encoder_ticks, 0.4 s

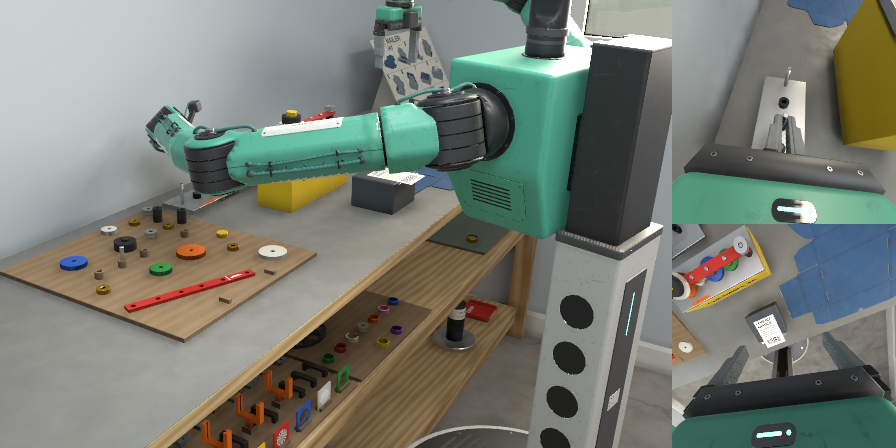R joints 120 34 -91 107 -62 98 -106, 489 -112 1184, 0 0 -100, 0 -100 0, 110. L joints 76 41 -81 66 124 -60 -67, 757 214 921, 16 -73 -67, -98 -22 0, 7. Torso joints 607. Base. Camera -630 1278 1496, 63 -68 -38, -72 -69 3
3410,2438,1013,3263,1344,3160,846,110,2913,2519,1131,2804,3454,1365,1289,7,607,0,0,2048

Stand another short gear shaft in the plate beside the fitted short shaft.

3410,2438,1013,3263,1344,3160,846,110,2903,2516,1134,2798,3452,1368,1282,0,607,0,0,2048
